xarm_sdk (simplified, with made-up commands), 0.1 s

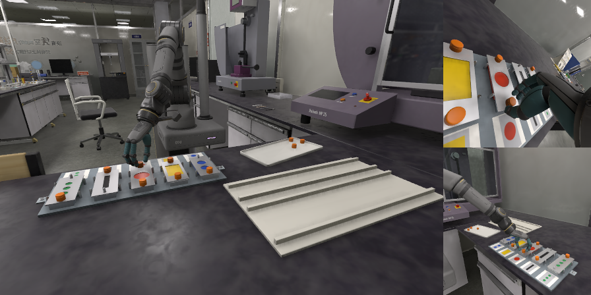R 480 -214 844, 4 -5 -100, 64 -76 6, 25, tips 13 21 104, 17 58 106, 3 58 105. Base. Camera 1146 -219 1112, -87 34 -35, 37 93 -1
arm.set_servo_cartesian([480.0, -214.4, 843.7, 176.3, 0.1, 39.9])
arm.set_gripper_position(262)
arm.move_thumb(12.8, 20.7, 104.3)
arm.move_index(17.3, 57.9, 105.7)
arm.move_middle(3.1, 58.3, 105.4)
base.move(0.0, 0.0, 0.0)

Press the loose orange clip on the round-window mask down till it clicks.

arm.set_servo_cartesian([480.2, -214.0, 837.6, 176.3, 0.1, 40.0])
arm.set_gripper_position(266)
arm.move_thumb(13.0, 20.5, 104.3)
arm.move_index(17.4, 57.6, 105.6)
arm.move_middle(3.1, 58.4, 105.3)
base.move(0.1, -0.1, 0.0)
